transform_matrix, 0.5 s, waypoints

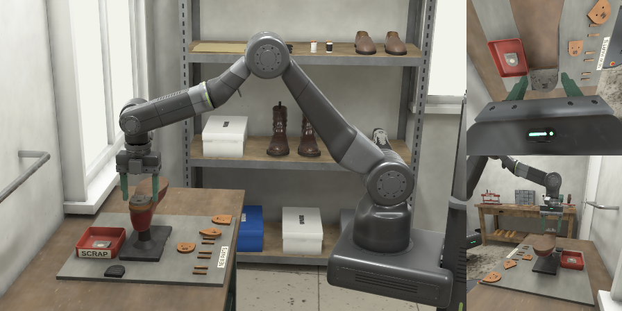R 667 188 180, 0 0 -100, -95 -31 0, 69. Camera -157 1506 817, 37 -87 -32, -92 -39 0
matrix: 0.309 -0.951 0.002 0.667 -0.951 -0.309 0.002 0.188 -0.002 -0.003 -1.000 0.180; gripper: 0.069

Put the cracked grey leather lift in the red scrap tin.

matrix: 0.307 -0.952 -0.001 0.668 -0.952 -0.307 0.001 0.188 -0.001 0.000 -1.000 0.188; gripper: 0.041
